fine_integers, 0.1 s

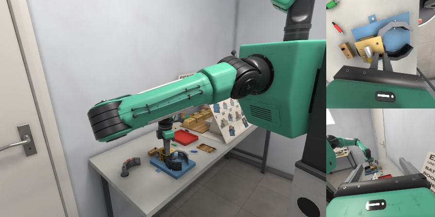R 582 -147 435, -7 100 -7, 100 7 5, 110. L 363 365 84, 0 -1 -100, -99 11 0, 13. Base. Camera -344 689 546, 87 -39 -30, -42 -91 -5
58234,-14669,43498,-11784,-13339,-11627,11000,36257,36504,8385,20914,-23341,139,1326,0,0,0

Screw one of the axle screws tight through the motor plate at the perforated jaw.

58254,-14669,43496,-11777,-13337,-11634,11000,36237,36522,8395,25966,-17468,163,1326,-8,-22,-2
